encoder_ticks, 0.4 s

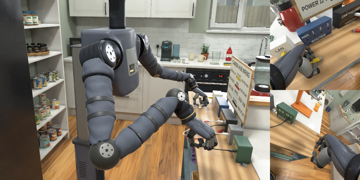R joints 21 38 -39 130 16 -92 51, 450 -164 138, 0 0 -100, 100 0 0, 4, tips 18 33 106, 18 61 108, 6 43 74, -10 40 66, -22 39 59. L joints 7 53 14 41 93 -66 -54, 408 638 3, -1 -34 -94, -100 0 1, 10, tips 17 -29 106, 18 -65 108, 6 -43 74, -10 -40 66, -22 -39 59. Torso joints 873. Base. Camera 452 -962 607, -30 91 -30, 95 32 1
2290,2477,1599,3524,2233,998,2631,4,18,33,106,18,61,108,6,43,74,-10,40,66,-22,39,59,2123,2654,2204,2509,3107,1293,1433,10,17,-29,106,18,-65,108,6,-43,74,-10,-40,66,-22,-39,59,873,0,0,2048

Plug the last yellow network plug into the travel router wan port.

2291,2477,1599,3524,2233,998,2631,4,18,33,106,18,61,108,6,43,74,-10,40,66,-21,39,59,2136,2647,2199,2489,3103,1296,1417,11,18,-28,106,18,-65,108,6,-43,74,-10,-40,66,-21,-39,59,873,0,0,2048
